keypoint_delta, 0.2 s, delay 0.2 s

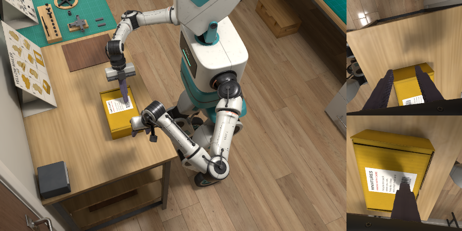R -164 1328 918, 14 91 -40, 94 0 33, 0. L -81 1272 707, -24 95 19, -93 -17 -33, 50. Base. Camera 1424, 4 85 53, 100 -5 0

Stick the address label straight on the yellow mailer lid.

R501516500496499500505499503 L500500500 B500500500
